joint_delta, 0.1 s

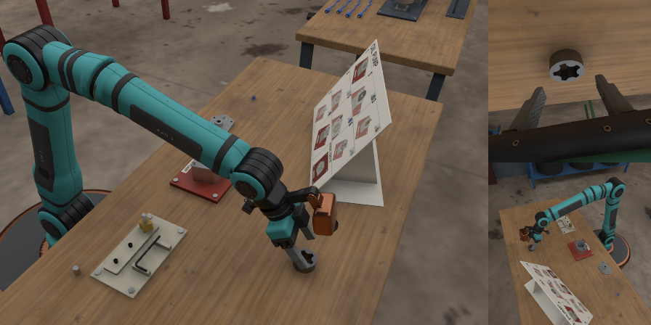R joints -8 8 99 8 42 -15, 829 134 54, 50 17 -85, -32 95 0, 72. Camera 1056 -419 815, -44 61 -66, 81 59 1

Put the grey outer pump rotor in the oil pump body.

R500505517503479495500
